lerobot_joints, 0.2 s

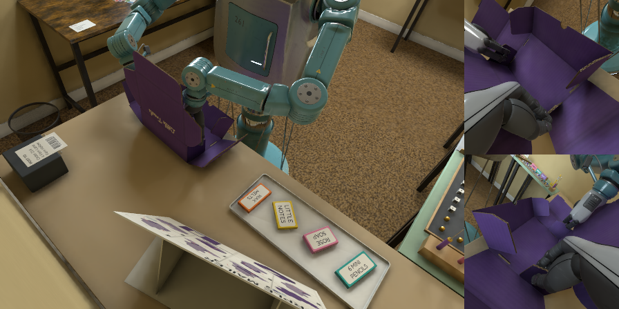R joints 45 37 -48 96 78 -72 -49, 448 -134 46, 1 0 -100, 5 100 0, 0, tips 15 40 124, 21 53 125, 3 53 125. L joints 71 23 -77 96 59 -88 -23, 466 103 79, 16 56 -82, -6 83 55, 0, tips 14 -38 124, 22 -46 124, 5 -42 120. Torso joints 313. Base. Camera 924 573 790, -52 -39 -76, -66 74 8
{"right_j1.pos": 44.7, "right_j2.pos": 36.9, "right_j3.pos": -47.8, "right_j4.pos": 96.1, "right_j5.pos": 77.9, "right_j6.pos": -71.7, "right_j7.pos": -48.8, "right_grip.pos": 0, "right_thumb_x.pos": 15.0, "right_thumb_y.pos": 39.7, "right_thumb_z.pos": 124.1, "right_index_x.pos": 21.3, "right_index_y.pos": 52.8, "right_index_z.pos": 124.6, "right_middle_x.pos": 3.2, "right_middle_y.pos": 53.2, "right_middle_z.pos": 125.0, "left_j1.pos": 70.7, "left_j2.pos": 23.0, "left_j3.pos": -77.5, "left_j4.pos": 96.0, "left_j5.pos": 58.9, "left_j6.pos": -87.7, "left_j7.pos": -23.1, "left_grip.pos": 0, "left_thumb_x.pos": 14.0, "left_thumb_y.pos": -38.0, "left_thumb_z.pos": 124.0, "left_index_x.pos": 21.5, "left_index_y.pos": -45.6, "left_index_z.pos": 124.1, "left_middle_x.pos": 4.7, "left_middle_y.pos": -42.4, "left_middle_z.pos": 120.3, "t1.pos": 312.8, "forward.pos": 0.0, "left.pos": 0.0, "turn_left.pos": 0.0}

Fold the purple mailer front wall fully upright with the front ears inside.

{"right_j1.pos": 45.0, "right_j2.pos": 36.6, "right_j3.pos": -47.9, "right_j4.pos": 95.3, "right_j5.pos": 77.9, "right_j6.pos": -71.8, "right_j7.pos": -49.0, "right_grip.pos": 0, "right_thumb_x.pos": 15.9, "right_thumb_y.pos": 50.7, "right_thumb_z.pos": 120.3, "right_index_x.pos": 20.7, "right_index_y.pos": 47.0, "right_index_z.pos": 122.8, "right_middle_x.pos": 4.3, "right_middle_y.pos": 44.9, "right_middle_z.pos": 120.7, "left_j1.pos": 70.0, "left_j2.pos": 22.9, "left_j3.pos": -78.2, "left_j4.pos": 94.0, "left_j5.pos": 58.6, "left_j6.pos": -86.9, "left_j7.pos": -24.2, "left_grip.pos": 0, "left_thumb_x.pos": 14.9, "left_thumb_y.pos": -42.5, "left_thumb_z.pos": 121.9, "left_index_x.pos": 21.8, "left_index_y.pos": -49.4, "left_index_z.pos": 125.2, "left_middle_x.pos": 3.6, "left_middle_y.pos": -51.1, "left_middle_z.pos": 125.2, "t1.pos": 311.7, "forward.pos": 0.1, "left.pos": 0.1, "turn_left.pos": 0.0}
